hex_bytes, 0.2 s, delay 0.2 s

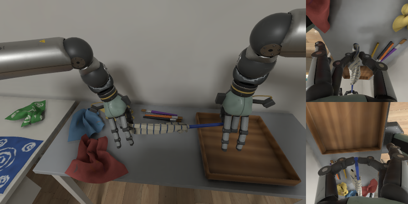R 242 391 329, 0 100 0, -9 0 -100, 3, tips 0 -13 129, 23 78 145, 0 8 130, -23 87 141. L -89 441 373, 34 94 -4, 10 0 99, 0, tips 0 13 146, 23 -85 142, 0 -4 148, -23 -77 145. Base. Camera 552, 0 65 76, 100 0 0

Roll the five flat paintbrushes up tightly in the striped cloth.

808806804800800800FFF800800800800800800800800800800800800800800800800800800FFF800800800800800800800800800800800800800800800
